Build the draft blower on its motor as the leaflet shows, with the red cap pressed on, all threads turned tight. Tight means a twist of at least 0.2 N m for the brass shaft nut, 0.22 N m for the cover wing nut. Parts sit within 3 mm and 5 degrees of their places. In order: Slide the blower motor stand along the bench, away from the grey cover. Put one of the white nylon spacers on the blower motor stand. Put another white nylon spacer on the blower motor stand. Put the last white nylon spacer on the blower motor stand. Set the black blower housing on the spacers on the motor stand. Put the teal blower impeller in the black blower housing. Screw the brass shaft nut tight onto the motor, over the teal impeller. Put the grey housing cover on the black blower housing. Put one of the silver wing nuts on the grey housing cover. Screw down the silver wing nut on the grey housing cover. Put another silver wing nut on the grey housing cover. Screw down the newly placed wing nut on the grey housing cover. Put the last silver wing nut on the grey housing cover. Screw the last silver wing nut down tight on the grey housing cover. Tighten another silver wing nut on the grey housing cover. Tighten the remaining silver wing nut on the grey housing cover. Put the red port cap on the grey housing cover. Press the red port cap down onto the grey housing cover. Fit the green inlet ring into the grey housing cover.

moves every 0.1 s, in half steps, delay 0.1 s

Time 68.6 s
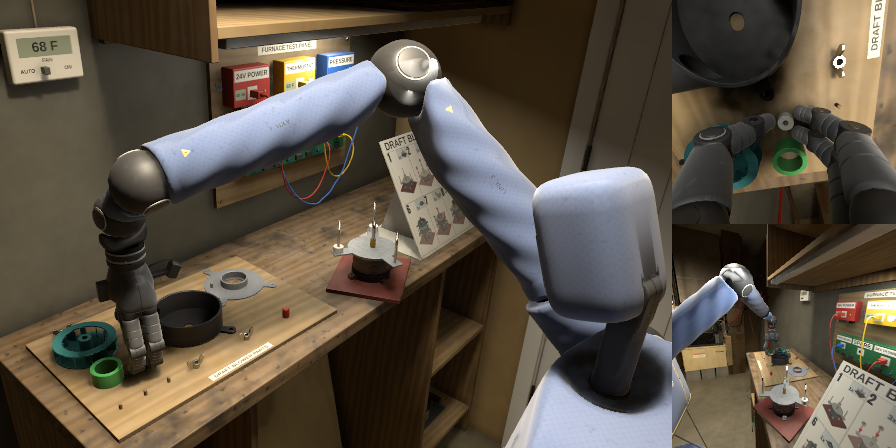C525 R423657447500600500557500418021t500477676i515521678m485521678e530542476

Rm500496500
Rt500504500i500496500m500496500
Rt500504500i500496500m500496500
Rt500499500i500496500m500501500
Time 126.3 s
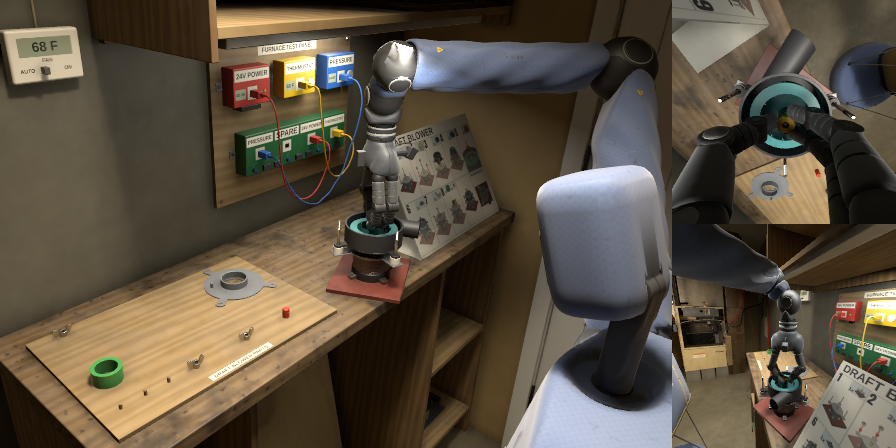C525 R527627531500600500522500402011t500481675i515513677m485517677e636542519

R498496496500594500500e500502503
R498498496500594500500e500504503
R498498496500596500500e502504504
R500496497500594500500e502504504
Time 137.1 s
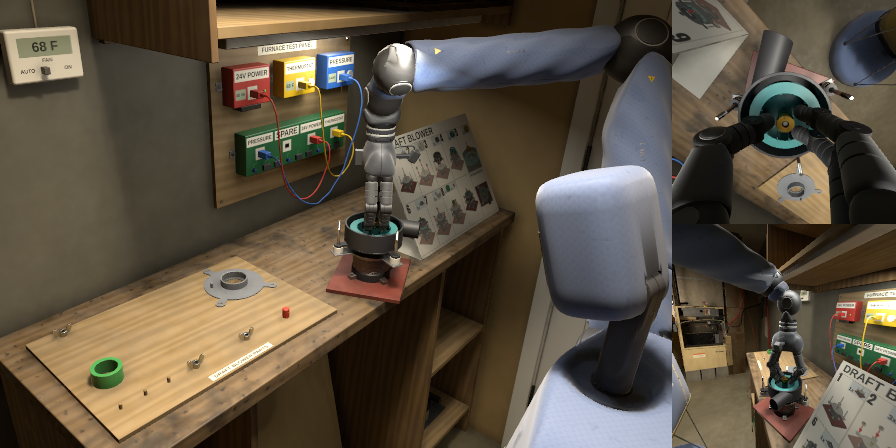C525 R527628530501600499511499401023t500476677i515522678m485522678e636532509

R498496496500402500500
R498496496500404500500
R498496496502406501500e502500497
R501498496502406501500
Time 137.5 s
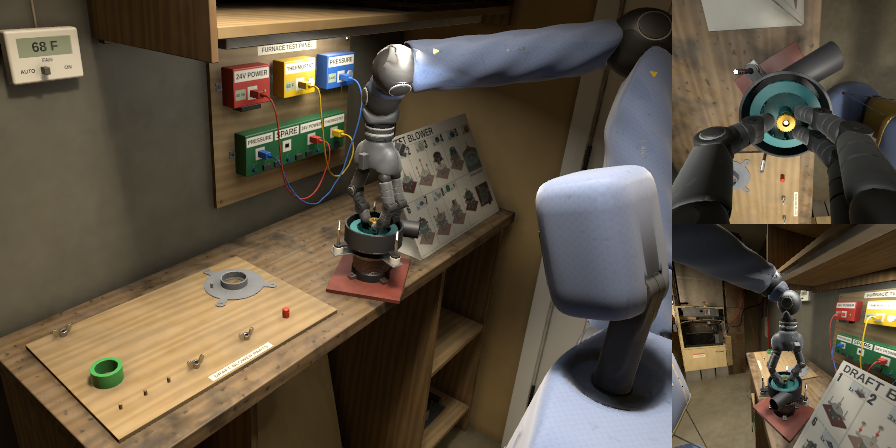C525 R526627530501600500574499433024t500476677i515522678m485523678e635528505

R501498496500406500500e502504504
R499496494500406500500
R499498494500404500500e503504507
R501496496500406500500
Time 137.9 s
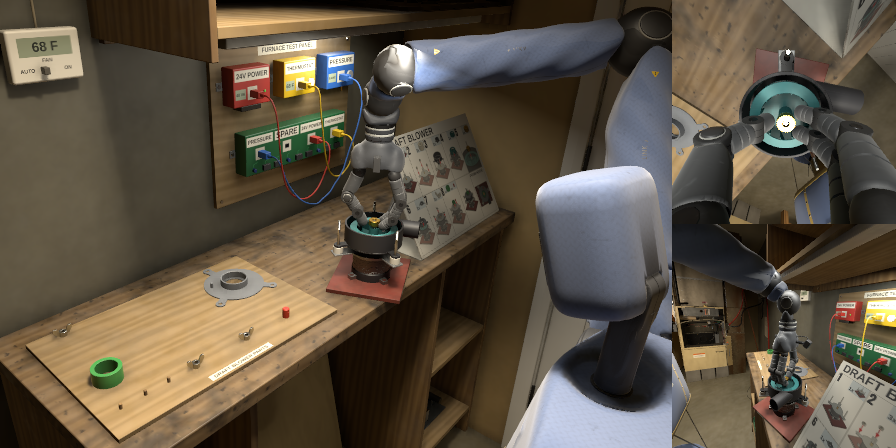C525 R526628530501600500600499498024t500476677i515523678m485523678e635528504

R501498496500406500500e503506507
R501496496500406500500
R502498497500406500500e503506507
R502496494500406500500
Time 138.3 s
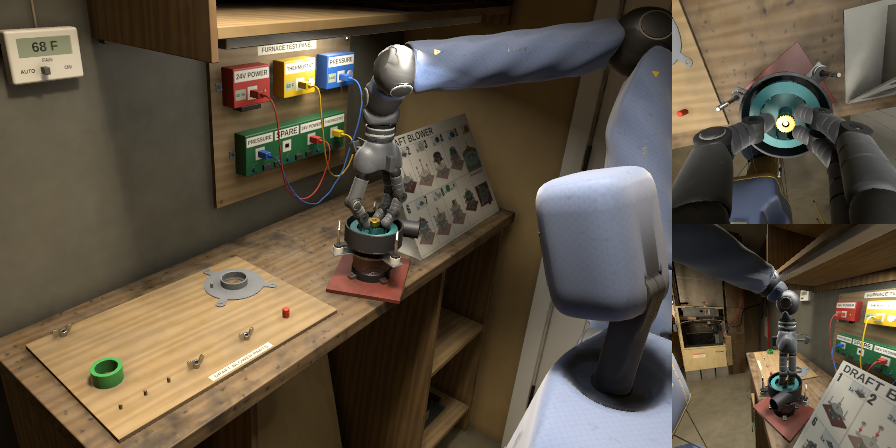C525 R526627530501600500577500563024t500476677i515523678m485523678e635528504

R501498496500406500500e504506508
R501496496500408500500
R502498497500432500500e504506508
R502498497500470500500
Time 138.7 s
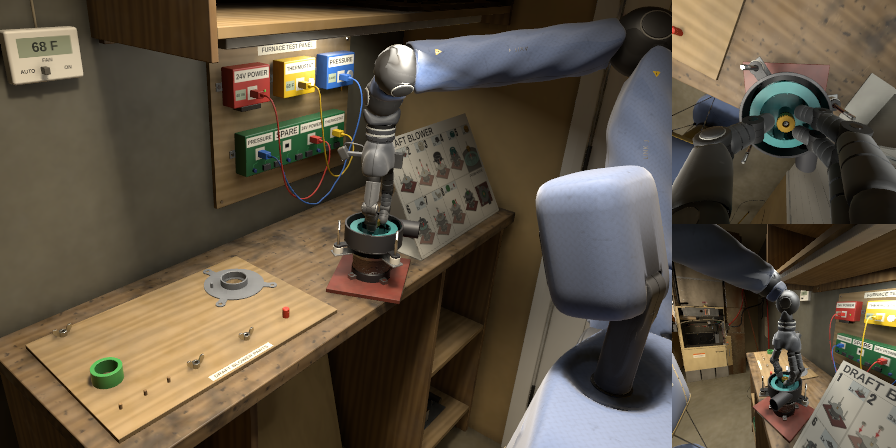C525 R527627529501600500520500598024t500476677i515523678m485523678e635528504

R501498498
hold
hold
hold
hold
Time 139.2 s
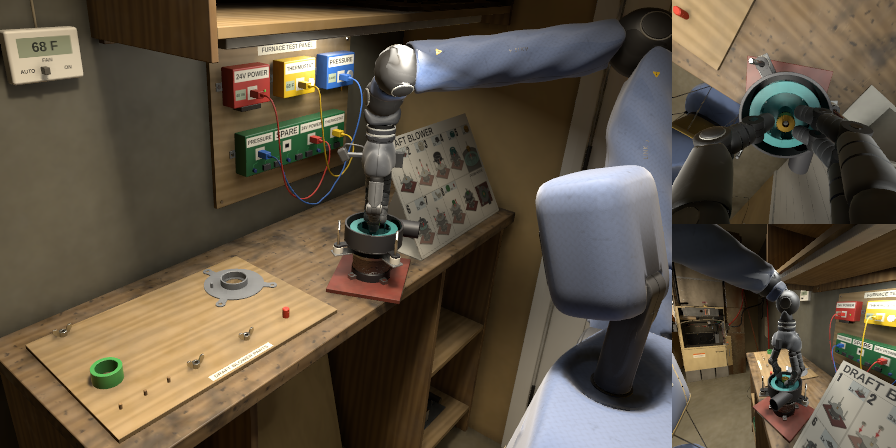C525 R527628529501600500514500599024t500476677i515523678m485523678e636528505

R501496496
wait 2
R500496497500502500500t500501500m500498500
R500496497500512500500t500505500i500496500m500494500e502516518
R500498497500526500500t500505500
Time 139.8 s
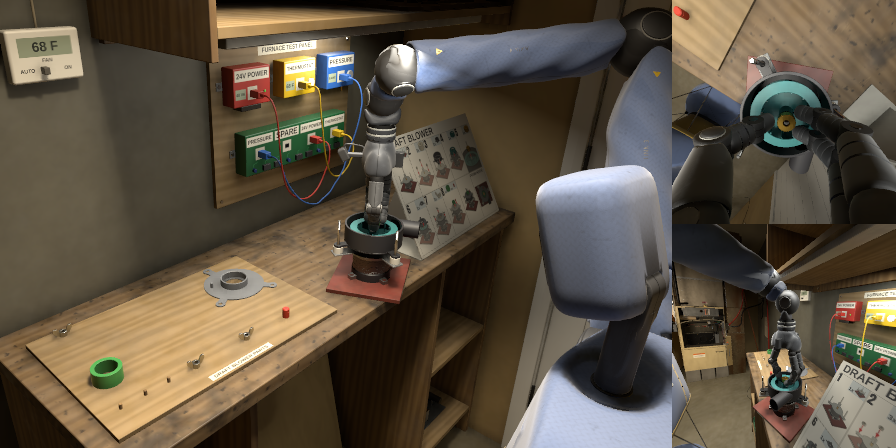C525 R527627529501600500514500599024t500476677i515523678m485522678e636528505

R498498499500556500500t500505500i500496501m500494500
R498498499500584500500t500505500i500496500m500494499
R498498499500596500500t500500499i500495500m500499499e500520524
R498498499500598500500t500502499i500499499m500498499
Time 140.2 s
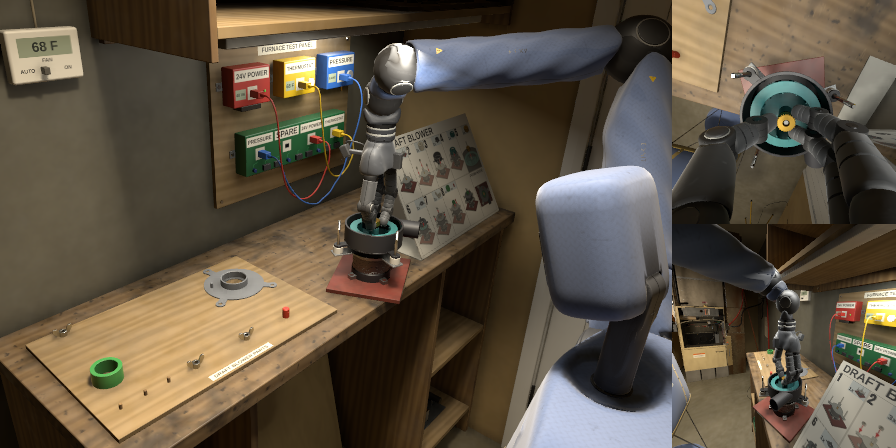C525 R527627529500600500551500586014t500481677i515519678m485517679e636532509

R498498499501598498500t500507497i500497498m500495498
R498498499500598500500t500512496i500495498m500491497e497516518
R498496499500598500500t500514495i500493497m500489496
R501496498500600500500
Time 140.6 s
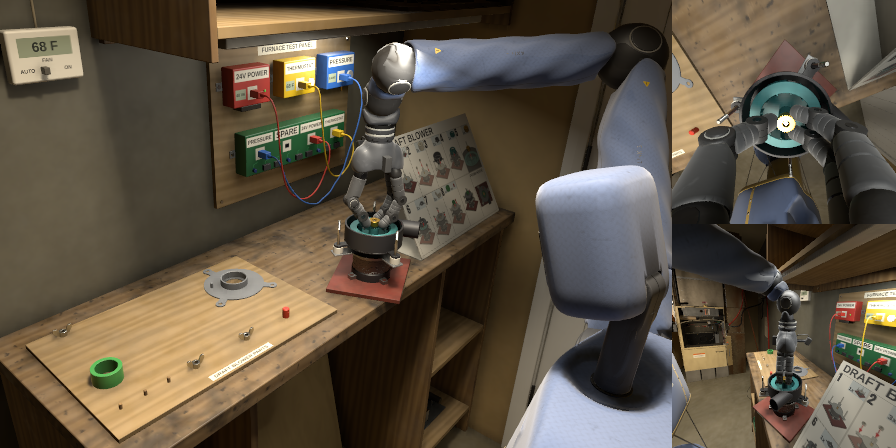C525 R526628530500600500596500529012t500482676i515517677m485517678e636536513

R500498500501600498500i500492497e497516518
R501496498501598498500
R501496498500600500500t500511496i500493498e500514514
R501496498500598500500
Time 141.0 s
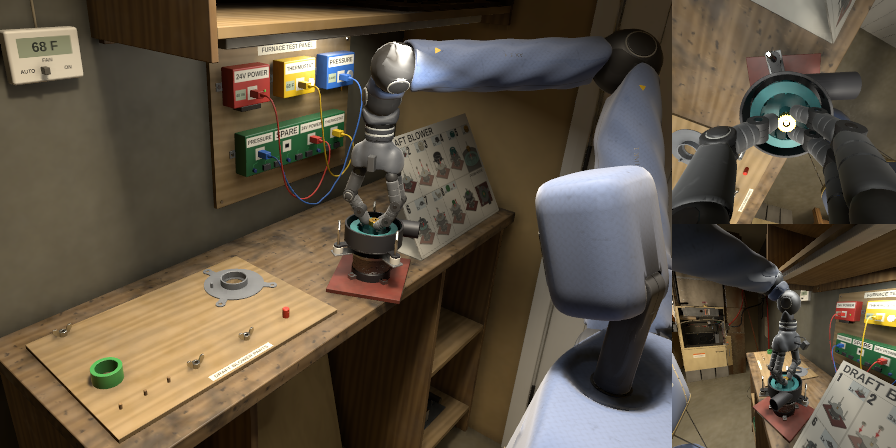C525 R526627530501600500590500457011t500482676i515517677m485516678e635539516

R502496497500598500500
R502498497500598500500e501516516
R502498497500596500500e500508507
R502496497498594499500e499504504
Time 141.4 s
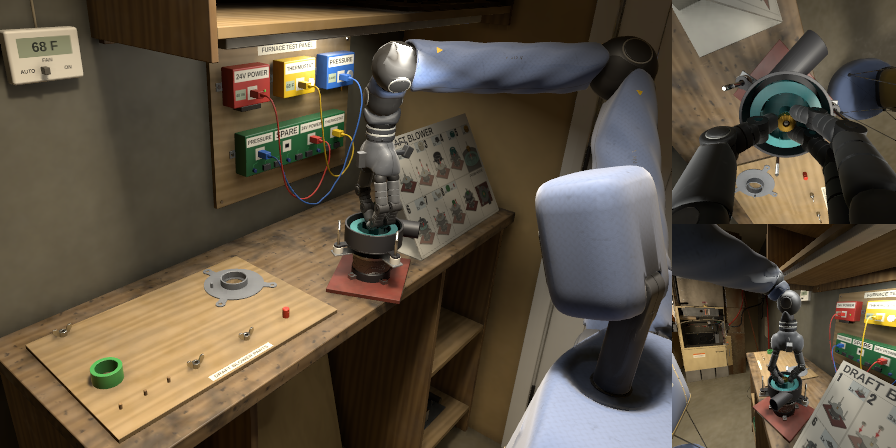C525 R526628531500600500537500407011t500482676i515516677m485515678e636542519

R502496497498594499500e499504504
R501498496500594500500e502504504
R502496494501594498500e502504504
R502496494500596500500e500504503
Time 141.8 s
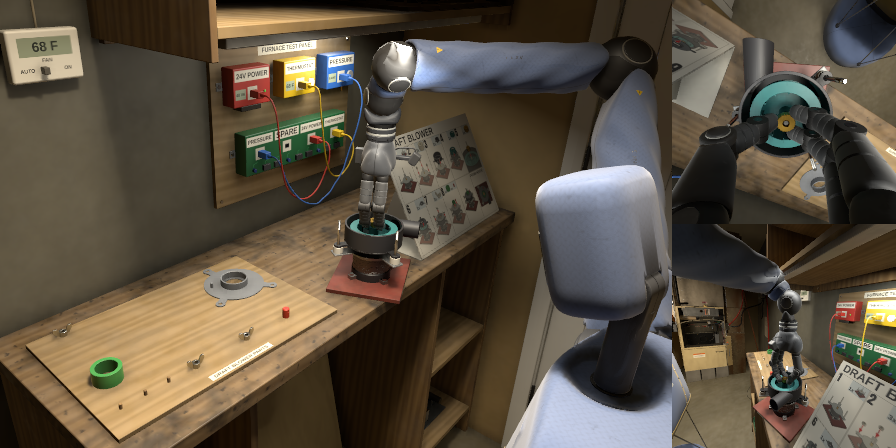C525 R527628531500600500468500405011t500482677i515516678m485515678e636542519

R501498496500594500500e503504502
R502496494500594500500e502504504
R500496493500594500500e501506506
R499498494500594500500e500504503
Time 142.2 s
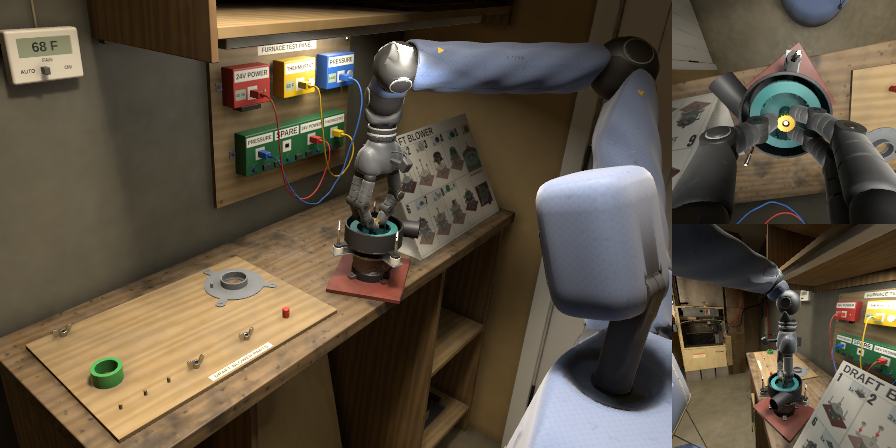C525 R527628530500600500414500449011t500482677i515516677m485515678e636542519

R499496494500594500500e500504503
R499496494500594500500e501504506
R499498494500594500500e501506506
R497496493500594500500e502504504
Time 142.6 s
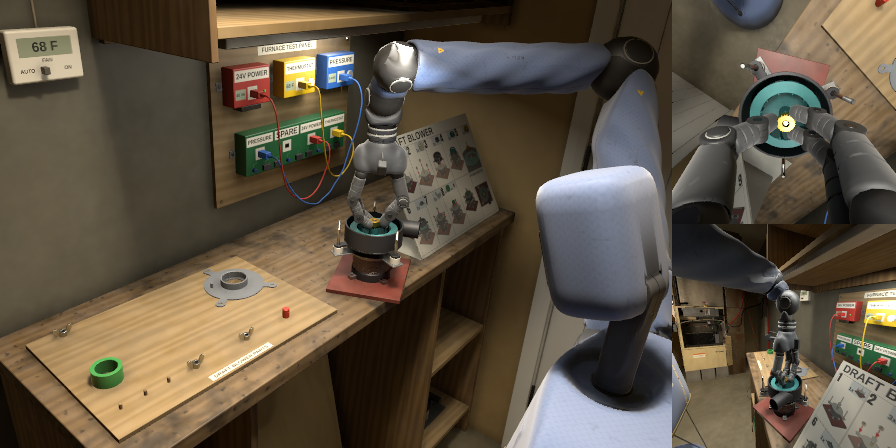C525 R527628530501600500402501517011t500482677i515516677m485515678e636542519

R496496495500594500500t500513495m500491497e500504503
R496498495500588500500e502506504
R498496496500560500500
hold
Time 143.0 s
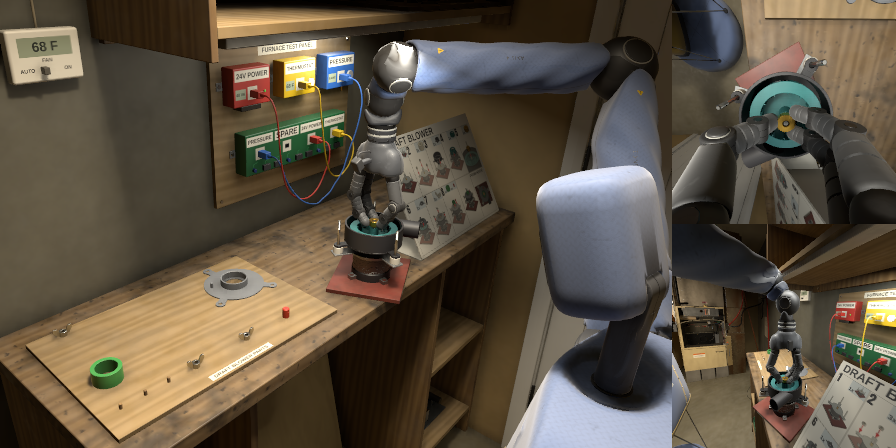C525 R527628530501600500435501576011t500482677i515516677m485515678e636542519

hold
hold
R498496496502488501500t500507497i500496499m500494498
R500496497502472501500t500501500i500499500m500499500
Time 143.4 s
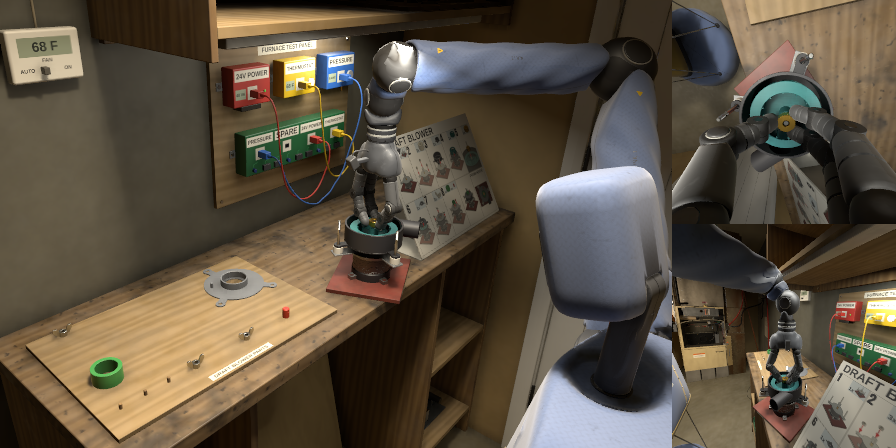C525 R527628530501600500444501583011t500482677i515516678m485515678e636542520

R500496497499442502500t500499500i500501500m500501500e503494495
R498498499500416500500t500498500i500502500m500503500
R500498497500406500500t500497500i500504500m500503500e501492491
R501498498500404500500t500496500i500505500m500506500
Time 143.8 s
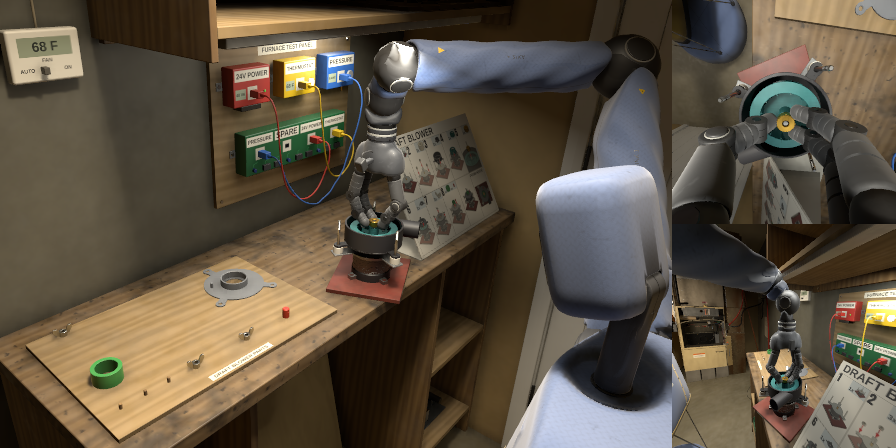C525 R527627530500600500416500555015t500479677i515517678m485517679e636540518

R500496500500406500500t500496499m500505499e504492491
R500496500500406500500t500498499
R500496497500406500500m500501500e503490490
R500498500502404501500
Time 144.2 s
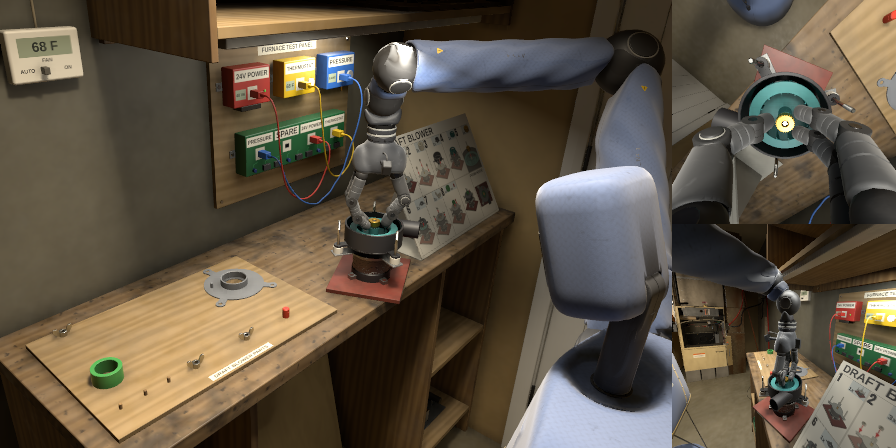C525 R527628530501600500401501486024t500475676i515522678m485523678e636538516

R500498500502404501500e501488488
R498496499500406500500
R500496497500404500500e498486486
R498496496500404500500
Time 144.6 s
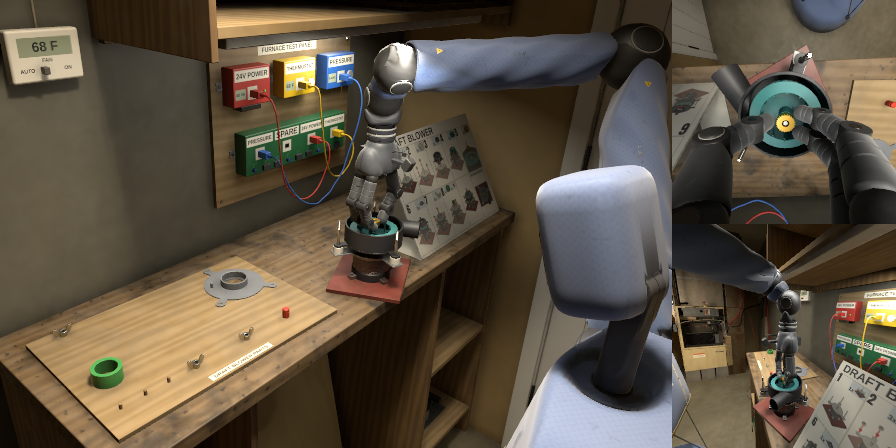C525 R527628530501600500434500425024t500476676i515522678m485523678e636535512

R500496497500402500500e499488484
R498498499502402501500
R497498498502400501500e500486483
R498496496500402500500
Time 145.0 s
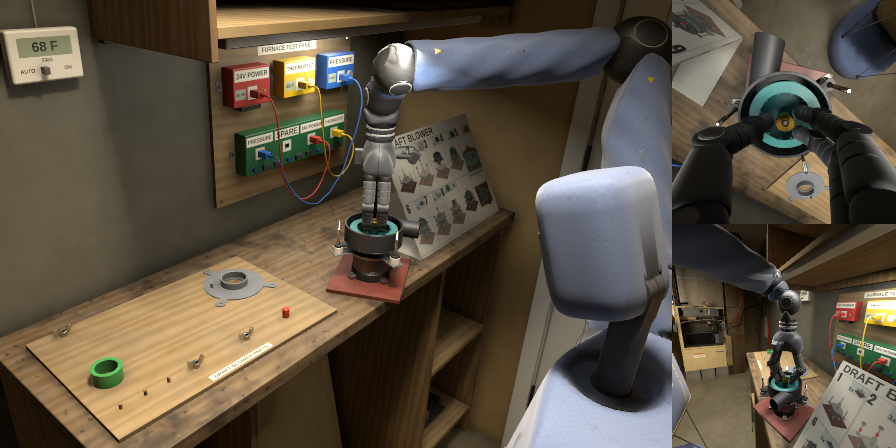C525 R527628531501600500501500400024t500476676i515522678m485523678e636532509

R498496496500404500500
R500498497499404502500
R501498496500404500500
R501496496502404501500e502500501
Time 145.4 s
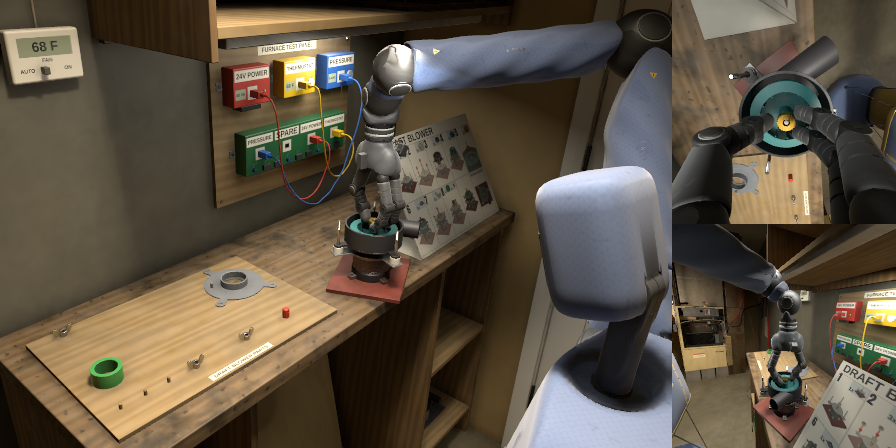C525 R526628530500600499568499427024t500476676i515522678m485523678e635529505

R497496493502404501500
R501498496500404500500e503506507
R501496496500406500500
R501496496500406500500e503506507
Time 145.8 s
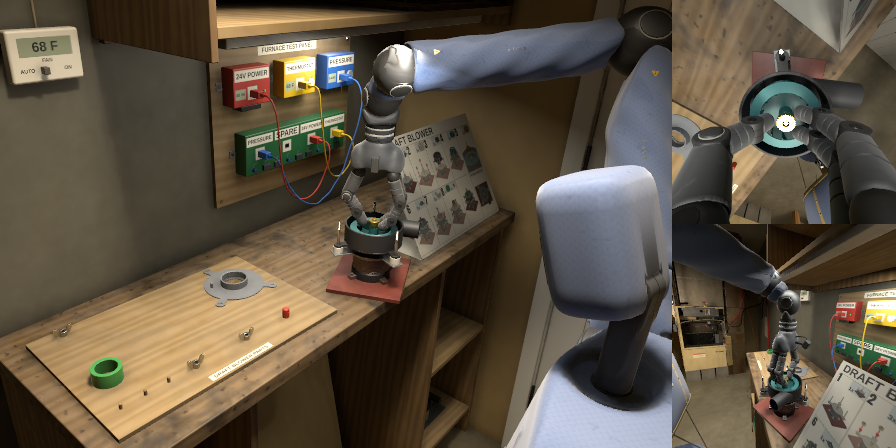C525 R526628530501600500599499489024t500476676i515522678m485523678e635528504

R499496494500404500500
R501498496500404500500e503506507
R501498496500404500500
R502498497499406502500e503506507
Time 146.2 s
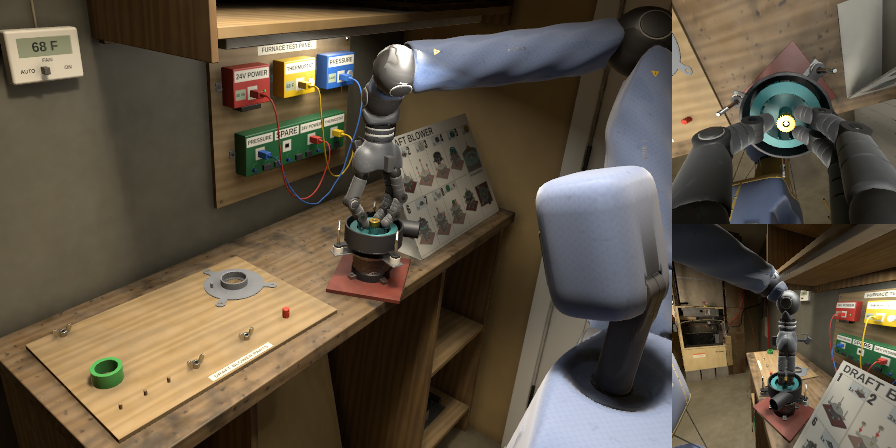C525 R526627530501600500582499557024t500476676i515522678m485523678e635528504

R501496496500406500500e504506508
R502498497500408500500
R501498496500426500500e502504504
R501496496500460500500
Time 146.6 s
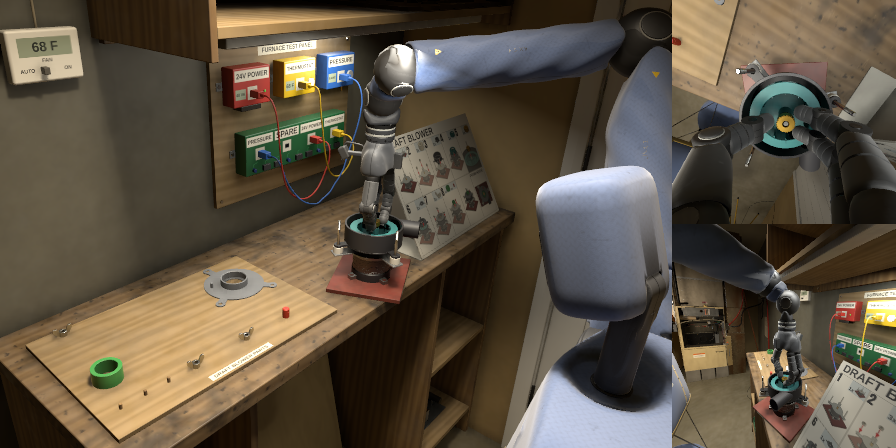C525 R527628530501600500526500597024t500476676i515522678m485523678e635528504

hold
hold
hold
R500498497500514500500t500504500i500495500m500495500e504518522
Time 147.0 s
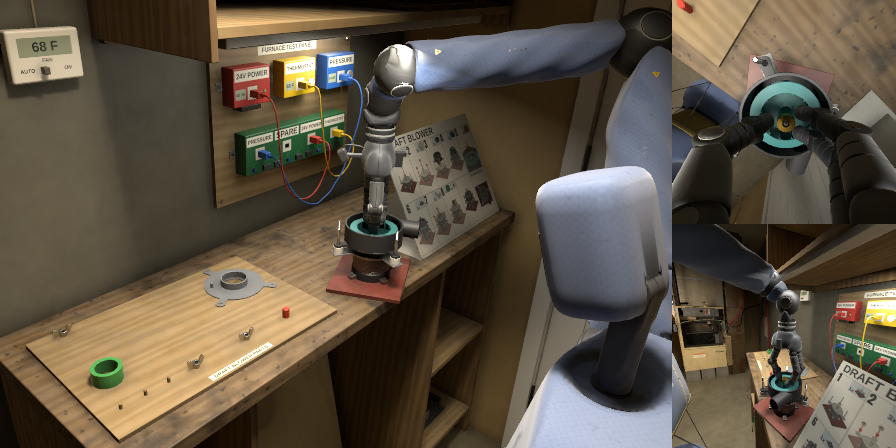C525 R527628529501600500508500600024t500476676i515522678m485523678e635528504

R500498497500530500500
R500498500500556500500t500504500m500494500
R500496497500582500500t500504500i500495500m500494500
R500498497500594500500t500504500i500495500m500494500
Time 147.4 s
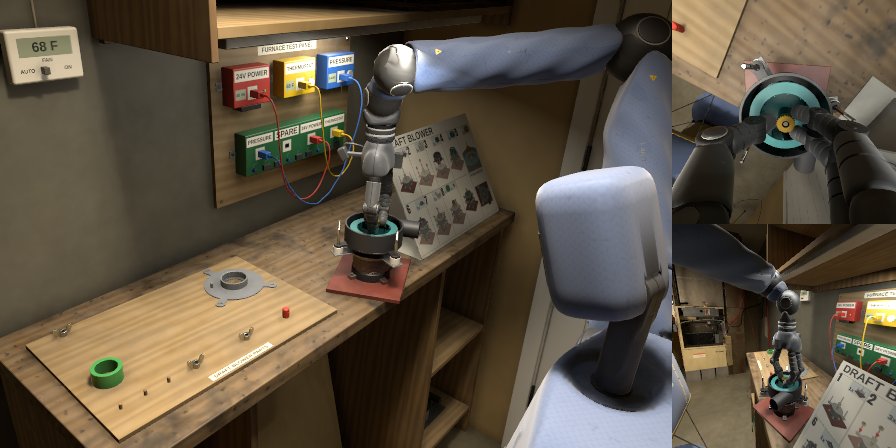C525 R527628530500600499531500595017t500479676i515518678m485518678e636531508

R498498499501596498500t500501500i500499500m500498499e499516519
R497498498501596498500t500506497i500496498m500495497
R500498497500596500500t500512495i500493497m500491496e499516519
R498496499500596500500t500515494i500490496m500487495
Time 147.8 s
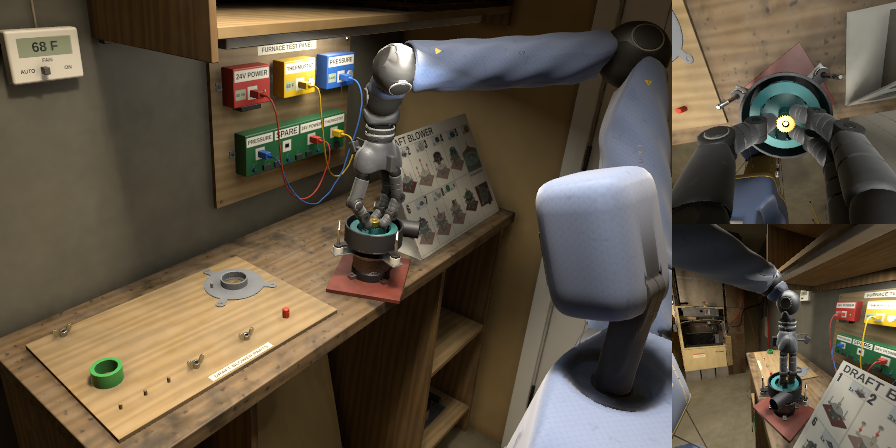C525 R526628530501600500586500552014t500480677i515516678m485517679e636535512

R501496498500596500500t500513494
R501496498500596500500t500514494i500490496m500487495e500516517
R501496498500596500500
R500496497501596498500e498514513
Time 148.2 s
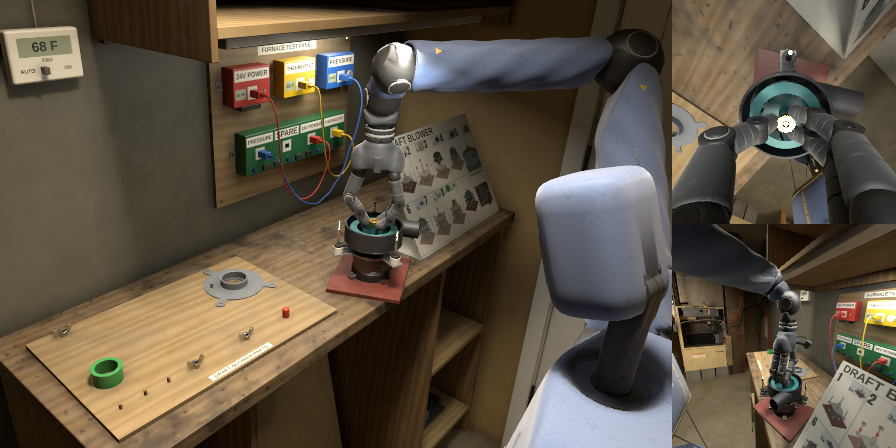C525 R526628530500600500598500482011t500482676i515515677m485516678e636538516

R500496497500596500500
R501496496500596500500e500514514
R502496497500596500500
R501496496500596500500e499512512
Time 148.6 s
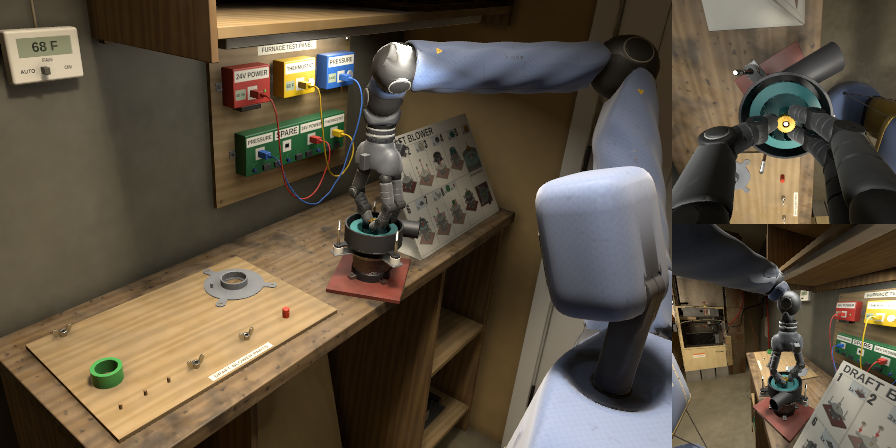C525 R526628531500600500562500421011t500482676i515515677m485516678e636541518

R501496498500596500500e500508507
R501496496500596500500e499504504
R501496496500596500500e500504503
R501496496500596500500e500502503
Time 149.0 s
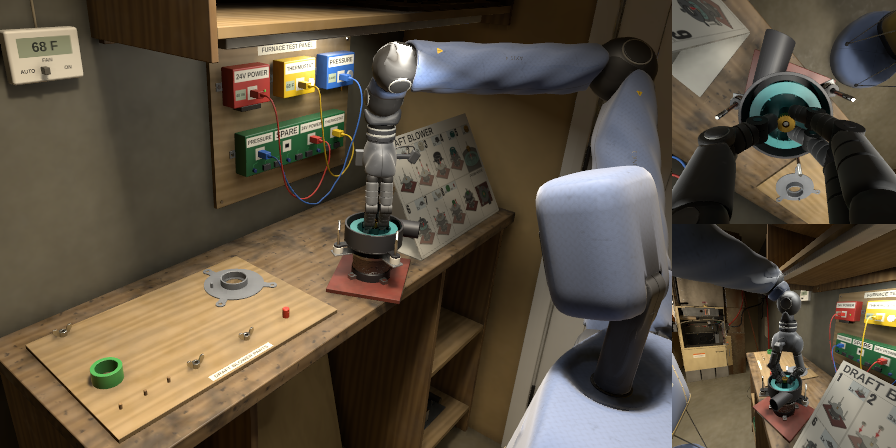C525 R527628531500600500495500400011t500482676i515515677m485515678e636542520

R501496496500596500500e500502503
R501496496500596500500e502504504
R501496496500596500500e502504504
R501496496500598500500e500504503
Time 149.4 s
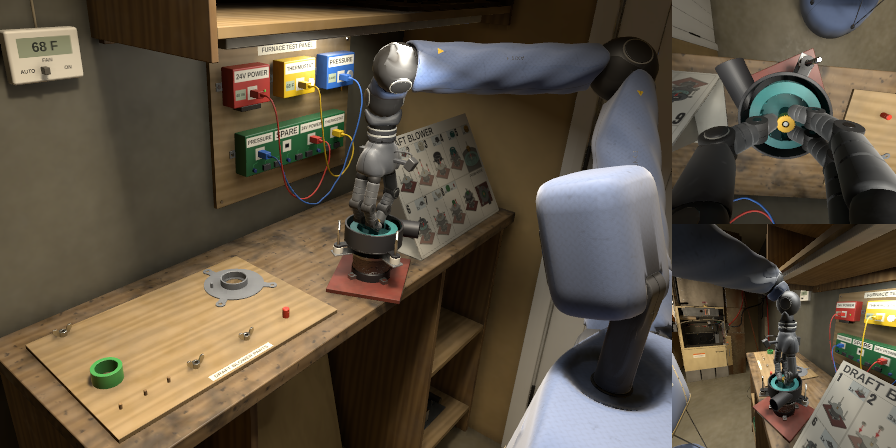C525 R527628530500600500430500428011t500482676i515514677m485515678e636542519

R499496494500598500500e500504503
R499496494500596500500e500504503
R499496494500596500500e502504504
R498496496500596500500e502504504
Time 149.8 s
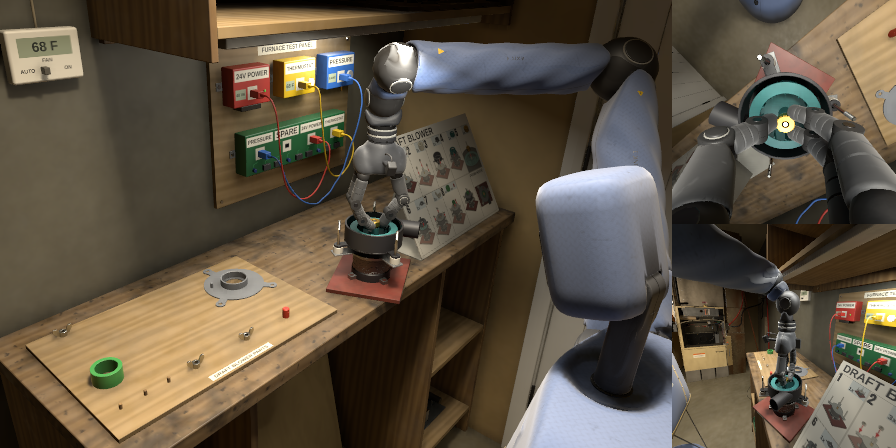C525 R527628530500600500400500492010t500481676i515514677m485516678e636542519

R500496497500596500500i500493497e502504504
R500496497500598500500e500504503
R500496497500596500500e500504503
R500496497500582500500i500496498m500485494
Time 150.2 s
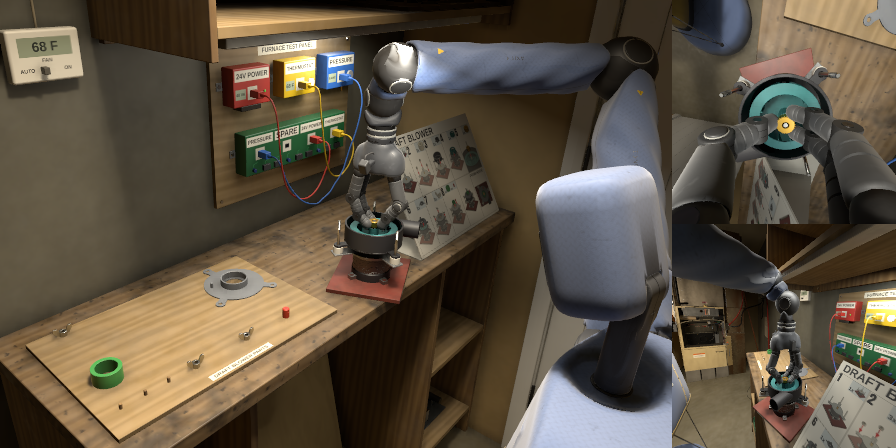C525 R527628529500600500420500560010t500482676i515511676m485517678e636542519

R501496498500546500500
R502496501500516500500i500499500m500483494
Re503498500
hold
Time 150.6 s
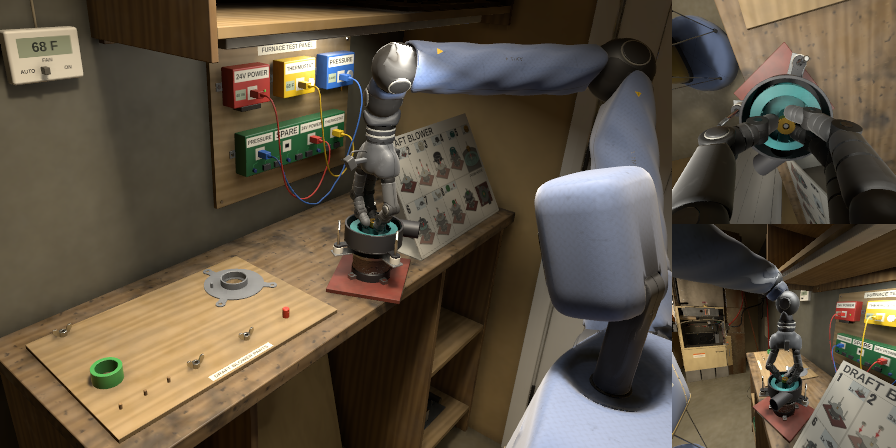C525 R526628529500600500448501586009t500482676i515509675m485518678e636543520

hold
Rt500509497m500488496
Rt500502499m500497499
Rt500499500i500501500m500501500
Rt500498500i500503500m500502500
Rt500497500i500505500m500503500
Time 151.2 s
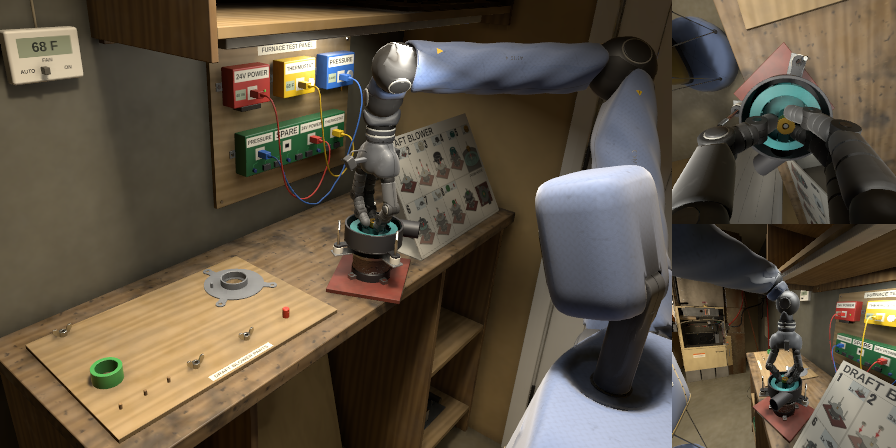C525 R526628529500600500449501586011t500481676i515509676m485519679e636542520

Rt500495500i500508501m500505500
Rt500494500i500510501
Rt500497500i500511501m500502499
Ri500508501
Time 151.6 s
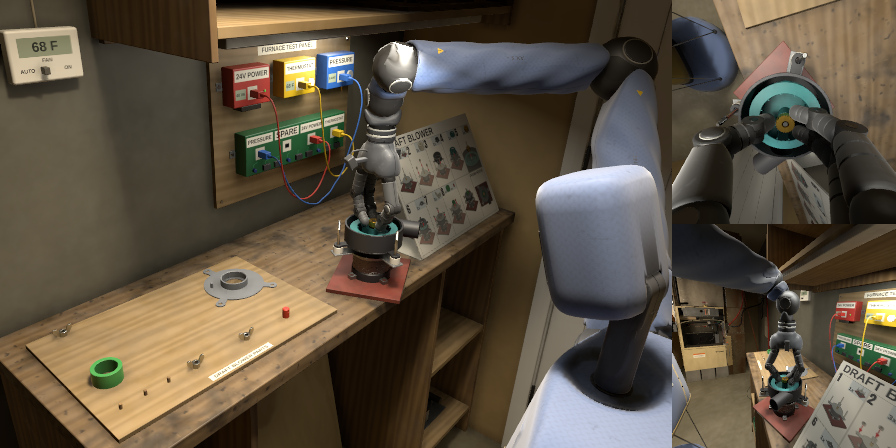C525 R527628530500600500449501586022t500476676i515518677m485524679e636542520

Ri500503501
R501498496500490500500i500500501
R502498497500460500500
R501496498500432500500i500499500e503496495
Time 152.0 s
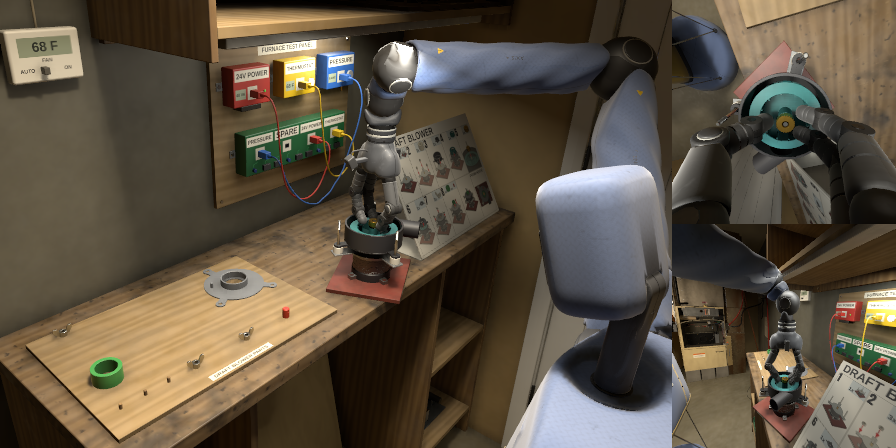C525 R527628529500600499446501584027t500475676i515525678m485524678e636542520

R501496498502422501500
R501496498502430501500e503494492
R501498498500460500500
hold
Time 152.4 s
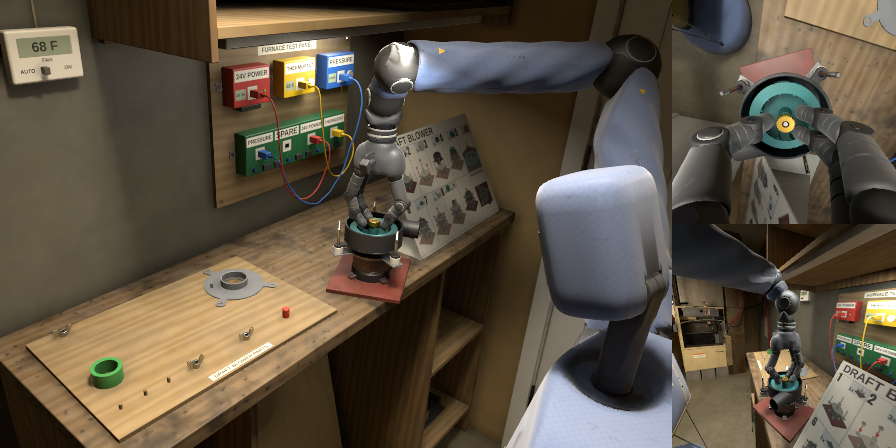C525 R527628530500600500412500547027t500475676i515524678m485524678e637540518

R500498497500498500500
hold
hold
Rt500504500i500495500m500495500
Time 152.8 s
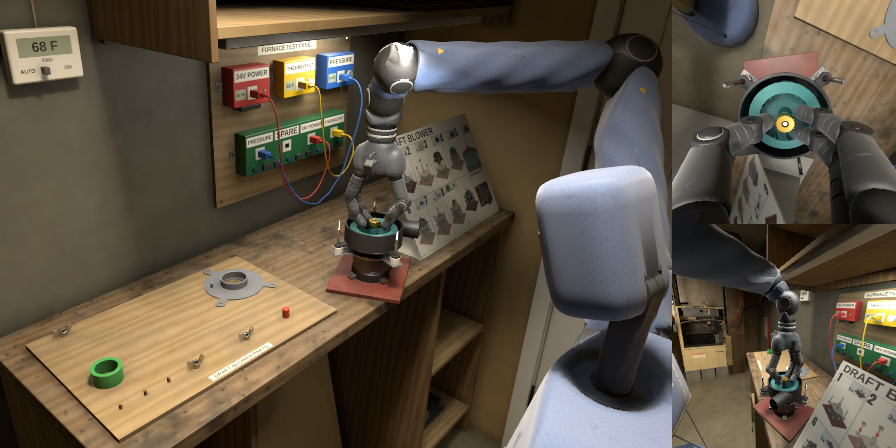C525 R527628530500600500409500541027t500475676i515524678m485524678e637540518

hold
Ri500495500
Rt500504501i500495500m500495500
Ri500495500m500495500
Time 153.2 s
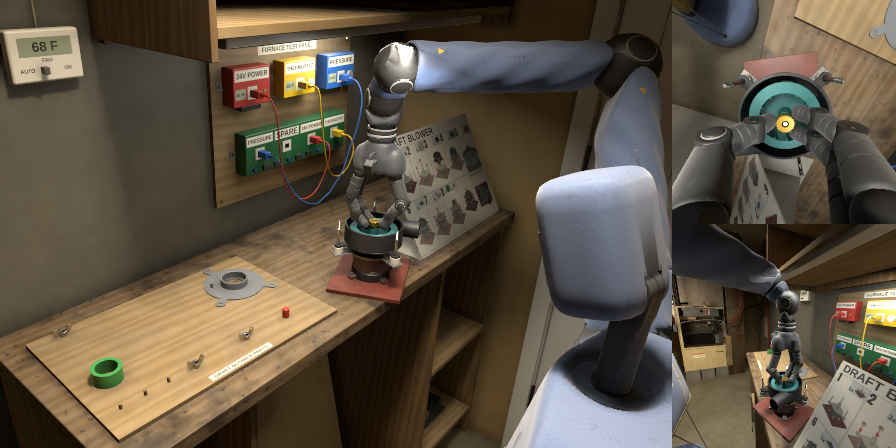C525 R527628530500600500409500541018t500478676i515519678m485519678e637540518

Rt500499500i500495500m500495500
Rt500503498i500498499m500498499
Rt500518492i500488495m500488495
Rt500531485i500479490m500479490
Rt500536480i500474487m500473487
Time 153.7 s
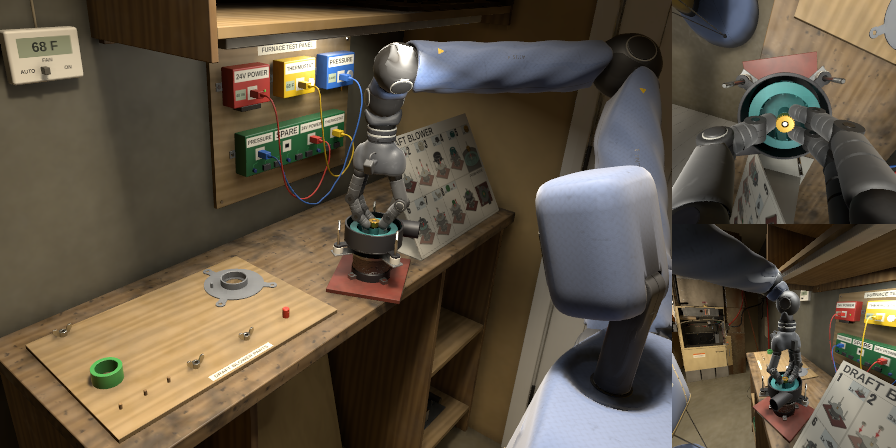C525 R527628530500600500409500541012t500480676i515515678m485516678e637540518

Rm500473487
Rm500472487
R500496497500506500500m500472486
R501496498500520500500
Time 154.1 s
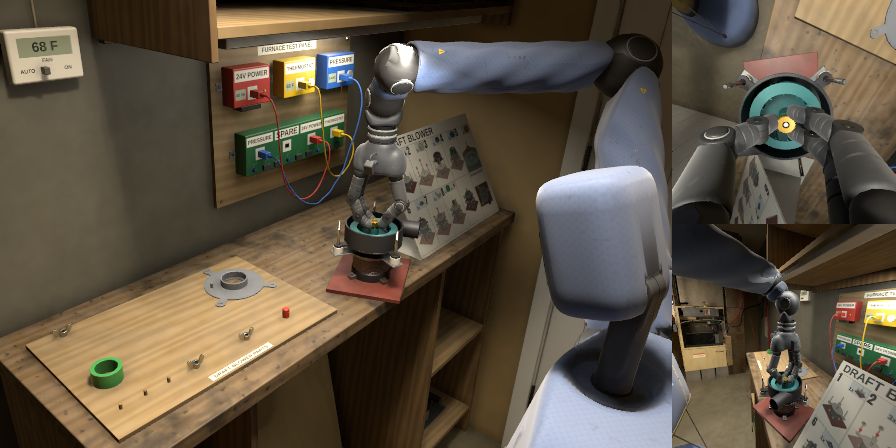C525 R527628530500600500409500542009t500483675i515513677m485515677e637540518

R501494498501534498500
R501494498501540498500
R501496498500540500500e501506506
R503496500500542500500
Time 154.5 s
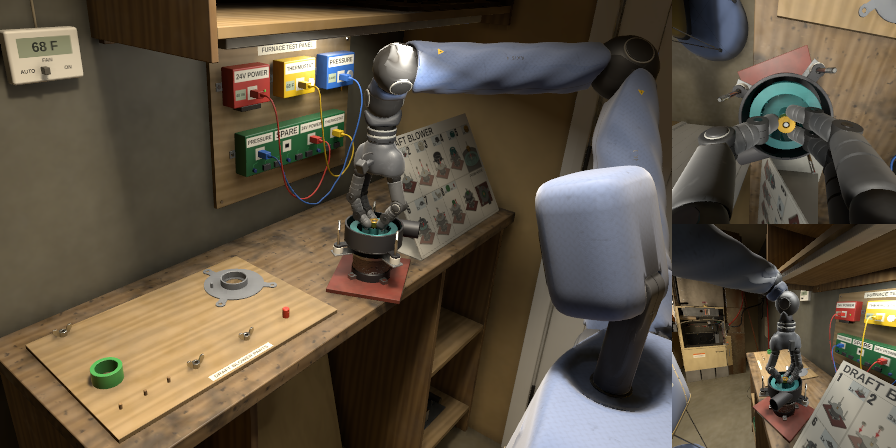C525 R527628529500600500422500562008t500483675i515512676m485516677e636541519

R503496500500542500500
R503496500500542500500
R504494501500538500500e502504504
R504494501500522500500
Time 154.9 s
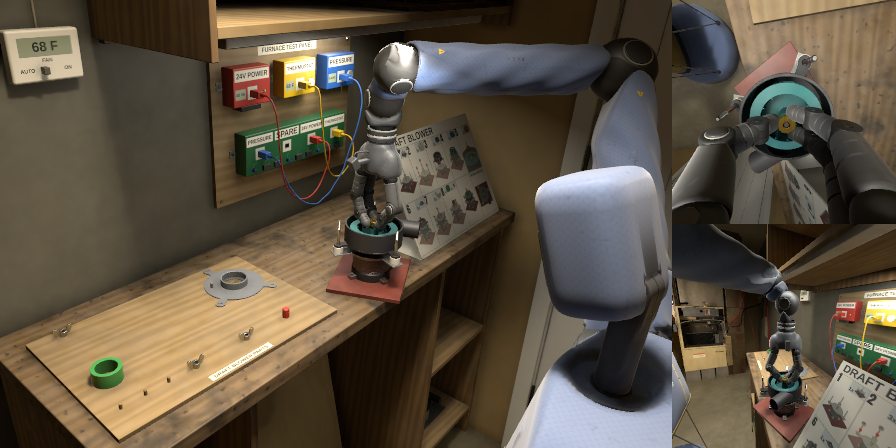C525 R527628529500600500443500582008t500483675i515511676m485516677e637543520

Ri500479489m500471485
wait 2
Rt500522490i500486494m500479492
Rt500505498i500497499m500495499
Rt500499500i500501500m500501500
R506496502t500498500i500502500m500502500
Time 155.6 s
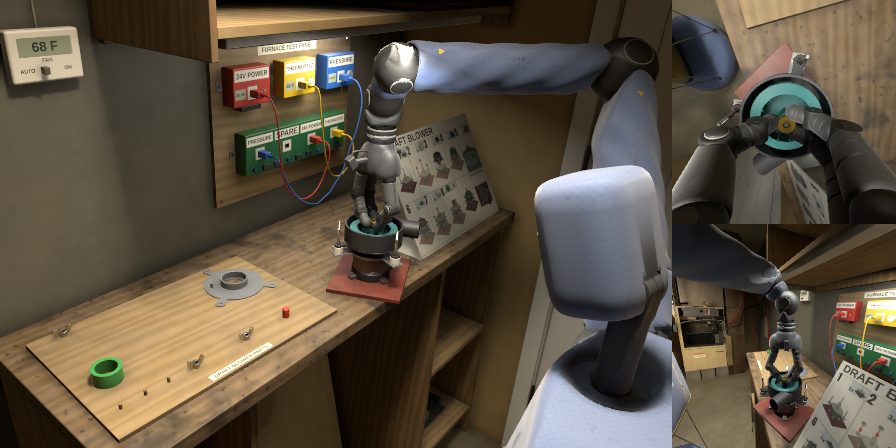C525 R527628529500600500448500585010t500482675i515512677m485517678e637542520

Rt500497499i500503499m500503499
Rt500496499i500505499m500504499
Rt500495500i500506499m500504500
Rt500496501i500507500
